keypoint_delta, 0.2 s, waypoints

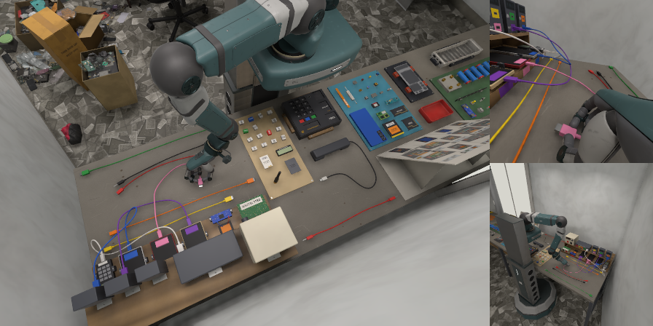R -137 890 282, 5 86 -51, -100 0 -10, 4, tips 18 33 106, 18 59 108, 7 45 64. Base. Camera 1690, 3 93 38, 100 -3 0

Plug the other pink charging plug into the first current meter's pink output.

R496474494497500499506500500t503521488i505478485m500500500 B500500500
